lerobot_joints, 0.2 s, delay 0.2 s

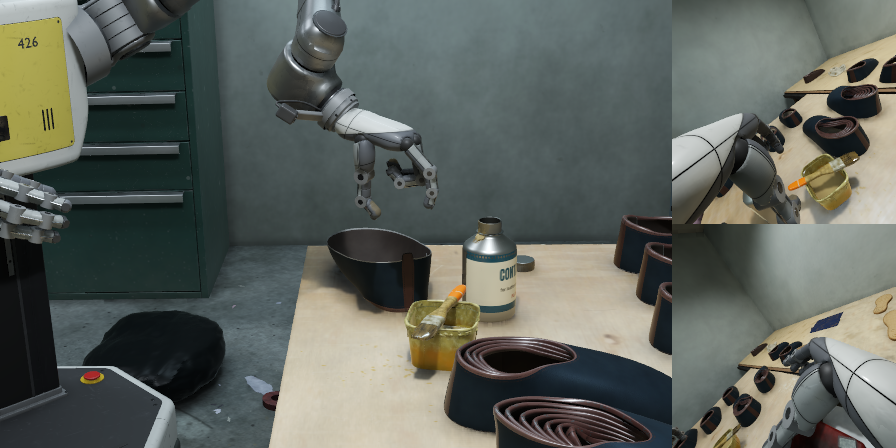R joints 25 57 -6 117 -122 47 -92, 626 -197 298, 37 86 -35, 92 -38 3, 104, tips 9 -10 133, 25 112 135, 7 113 135, -11 113 131. L joints 115 54 -124 95 -121 53 -69, 736 261 204, 27 4 -96, -85 -46 -25, 43, tips 12 -9 131, 16 -90 131, 7 -47 80, -11 -43 71. Torso joints 467. Camera 1698 -729 644, -70 63 -32, 68 74 -3
{"right_j1.pos": 25.1, "right_j2.pos": 57.2, "right_j3.pos": -5.5, "right_j4.pos": 117.4, "right_j5.pos": -122.0, "right_j6.pos": 46.6, "right_j7.pos": -92.2, "right_grip.pos": 100, "right_thumb_x.pos": 8.8, "right_thumb_y.pos": -9.9, "right_thumb_z.pos": 133.1, "right_index_x.pos": 24.9, "right_index_y.pos": 112.2, "right_index_z.pos": 134.9, "right_middle_x.pos": 6.5, "right_middle_y.pos": 112.7, "right_middle_z.pos": 135.4, "right_ring_x.pos": -11.4, "right_ring_y.pos": 113.1, "right_ring_z.pos": 131.4, "left_j1.pos": 114.7, "left_j2.pos": 54.5, "left_j3.pos": -123.9, "left_j4.pos": 94.6, "left_j5.pos": -121.4, "left_j6.pos": 53.3, "left_j7.pos": -69.4, "left_grip.pos": 41, "left_thumb_x.pos": 12.1, "left_thumb_y.pos": -9.4, "left_thumb_z.pos": 130.6, "left_index_x.pos": 16.4, "left_index_y.pos": -89.8, "left_index_z.pos": 131.3, "left_middle_x.pos": 6.8, "left_middle_y.pos": -46.6, "left_middle_z.pos": 79.9, "left_ring_x.pos": -10.8, "left_ring_y.pos": -43.3, "left_ring_z.pos": 71.0, "t1.pos": 467.1}

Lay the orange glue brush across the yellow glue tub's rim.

{"right_j1.pos": 25.2, "right_j2.pos": 57.2, "right_j3.pos": -5.5, "right_j4.pos": 117.4, "right_j5.pos": -122.1, "right_j6.pos": 46.7, "right_j7.pos": -92.1, "right_grip.pos": 100, "right_thumb_x.pos": 8.8, "right_thumb_y.pos": -9.9, "right_thumb_z.pos": 133.1, "right_index_x.pos": 24.9, "right_index_y.pos": 112.2, "right_index_z.pos": 134.9, "right_middle_x.pos": 6.5, "right_middle_y.pos": 112.7, "right_middle_z.pos": 135.4, "right_ring_x.pos": -11.4, "right_ring_y.pos": 113.0, "right_ring_z.pos": 131.4, "left_j1.pos": 117.0, "left_j2.pos": 56.3, "left_j3.pos": -123.8, "left_j4.pos": 99.4, "left_j5.pos": -123.6, "left_j6.pos": 56.2, "left_j7.pos": -66.2, "left_grip.pos": 41, "left_thumb_x.pos": 12.2, "left_thumb_y.pos": -10.7, "left_thumb_z.pos": 130.4, "left_index_x.pos": 16.4, "left_index_y.pos": -90.7, "left_index_z.pos": 131.7, "left_middle_x.pos": 6.9, "left_middle_y.pos": -46.7, "left_middle_z.pos": 79.1, "left_ring_x.pos": -10.8, "left_ring_y.pos": -43.2, "left_ring_z.pos": 70.5, "t1.pos": 467.0}
